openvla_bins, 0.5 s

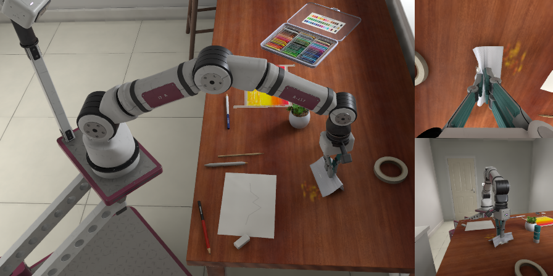R 372 92 1406, 8 68 73, -98 17 -6, 3. Camera 1162, -7 -68 -73

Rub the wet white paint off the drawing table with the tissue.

128 119 139 128 128 128 11
